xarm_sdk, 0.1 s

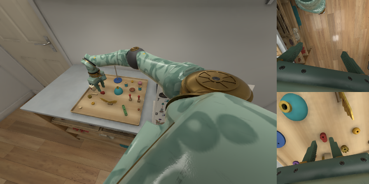R 608 -297 65, -1 0 -100, -23 97 0, 36. L 350 264 326, 0 0 -100, 0 100 0, 110. Base. Head -55 48. Camera 112 -64 550, 38 -55 -74, -82 -57 0
right.set_servo_cartesian([607.9, -297.4, 65.1, -179.9, -0.4, -166.8])
right.set_gripper_position(275)
left.set_servo_cartesian([349.5, 264.2, 325.7, -180.0, -0.1, -180.0])
left.set_gripper_position(850)
base.move(0.0, 0.0, 0.0)
head.move(-54.9, 48.0)

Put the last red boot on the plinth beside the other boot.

right.set_servo_cartesian([607.7, -297.7, 62.8, -180.0, -0.4, -165.8])
